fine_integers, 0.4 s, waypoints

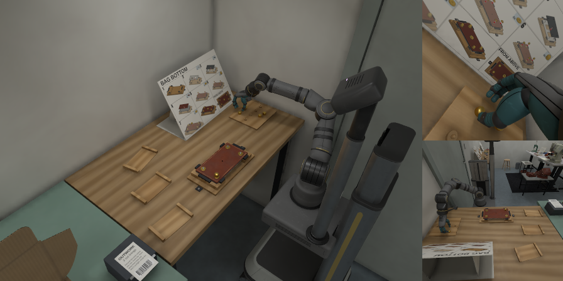R 548 -171 53, 0 0 -100, 99 -11 0, 29, tips 13 18 104, 20 60 105, 5 60 105. Base. Camera -179 1008 1006, 46 -60 -65, -79 -62 1
54770,-17052,5304,-23407,-20926,-58,2905,1256,1846,10440,1976,5988,10516,540,6034,10513,0,0,0

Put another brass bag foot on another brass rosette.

54975,-17740,2297,-23196,-21294,-40,2886,1249,1866,10438,1979,5992,10514,546,6063,10491,1,-3,0
